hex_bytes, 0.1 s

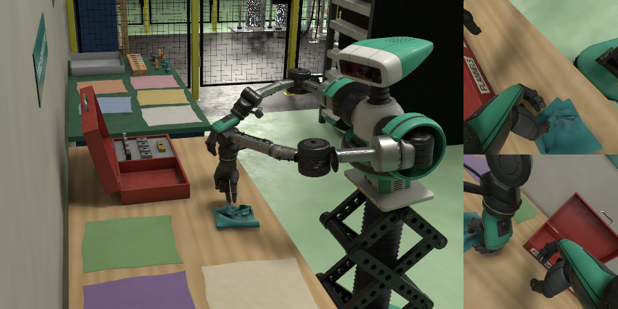R -20 803 1817, -9 100 -2, -90 -9 -42, 40, tips 15 19 124, 24 74 126, 6 74 125, -10 40 66, -22 39 59. L 26 904 1647, 12 84 -54, 17 -55 -82, 26, tips 15 -26 124, 23 -67 126, 6 -67 125, -10 -40 66, -21 -39 59. Base. Camera 951, 1 41 91, 100 -2 0

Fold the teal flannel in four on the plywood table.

8008008008008008009498008008008008008008008008008008008008008008008078097968B980E7E1BA9800800800800800800800800800800800800800800800800800800
